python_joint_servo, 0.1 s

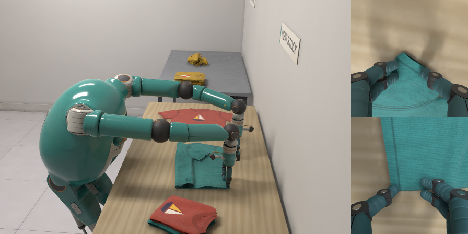R joints 109 20 -81 29 -86 84 108, 664 -66 23, -1 -1 -100, -23 97 -1, 35, tips 0 -27 146, 12 25 147, -12 26 147. L joints 102 43 -75 45 -90 85 -52, 670 229 24, 0 1 -100, 24 -97 -1, 35, tips 0 26 145, 12 -26 147, -12 -25 146. Torso joints 409. Base. Camera 791 -1546 945, -22 89 -39, 97 24 1
right.servo_j([1.910, 0.357, -1.418, 0.503, -1.495, 1.468, 1.889])
right.gripper.move(0.035)
right.move_thumb(0.000, -0.027, 0.146)
right.move_index(0.012, 0.025, 0.147)
right.move_middle(-0.012, 0.026, 0.147)
left.servo_j([1.784, 0.744, -1.314, 0.787, -1.565, 1.477, -0.906])
left.gripper.move(0.035)
left.move_thumb(0.000, 0.026, 0.145)
left.move_index(0.012, -0.026, 0.147)
left.move_middle(-0.012, -0.025, 0.146)
torso.move(0.409)
base.move(0.000, 0.000, 0.000)

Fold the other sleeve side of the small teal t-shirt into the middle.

right.servo_j([1.906, 0.352, -1.419, 0.494, -1.495, 1.464, 1.884])
right.gripper.move(0.034)
right.move_middle(-0.012, 0.025, 0.147)
left.servo_j([1.781, 0.742, -1.314, 0.785, -1.566, 1.474, -0.907])
left.move_thumb(0.000, 0.027, 0.146)
left.move_index(0.012, -0.025, 0.147)
left.move_middle(-0.012, -0.026, 0.147)
